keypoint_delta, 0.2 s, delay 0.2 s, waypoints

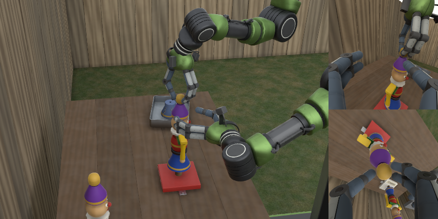R 50 663 1165, 1 98 -22, 79 -14 -60, 29, tips 0 -23 145, 12 23 146, -12 23 146. L 74 665 1049, -72 0 69, 69 0 72, 75, tips 0 47 145, 12 -46 147, -12 -46 147. Base. Camera 991, 0 52 85, 100 0 0

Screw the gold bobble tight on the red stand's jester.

R485501494523498483534500541t500503501i500496501m500496501 L500501500503499504497499497t500501500i500499500m500500500 B500500500
